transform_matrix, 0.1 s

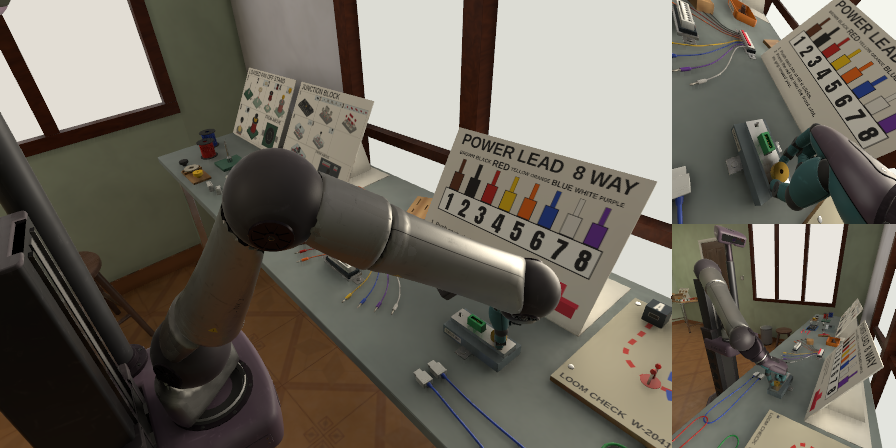R 529 -184 51, -1 0 -100, 74 67 0, 11, tips 15 27 124, 15 63 125, 6 44 64, -10 41 57, -22 41 52. Base. Camera 70 -522 650, 38 75 -53, 85 -51 -12
matrix: -0.668 0.744 -0.007 0.529 0.744 0.668 0.002 -0.184 0.006 -0.004 -1.000 0.051; gripper: 0.011; thumb: 0.015 0.027 0.124; index: 0.015 0.063 0.125; middle: 0.006 0.044 0.064; ring: -0.010 0.041 0.057; little: -0.022 0.041 0.052
base: 0.000 0.000 0.000

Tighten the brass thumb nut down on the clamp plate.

matrix: -0.111 0.994 0.002 0.527 0.994 0.111 0.002 -0.185 0.002 0.002 -1.000 0.051; gripper: 0.000; thumb: 0.016 0.040 0.121; index: 0.018 0.054 0.122; middle: 0.006 0.044 0.063; little: -0.022 0.042 0.051
